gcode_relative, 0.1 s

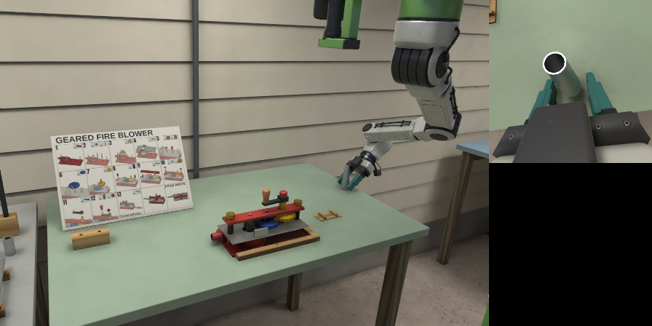R 738 -197 23, 1 71 -71, 100 -1 0, 49. Base. Camera -353 841 609, 84 -43 -33, -45 -89 4

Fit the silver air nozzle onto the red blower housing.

G91 G1 X0.0 Y0.0 Z0.0 A0.0 B0.0 C0.0 S20.0
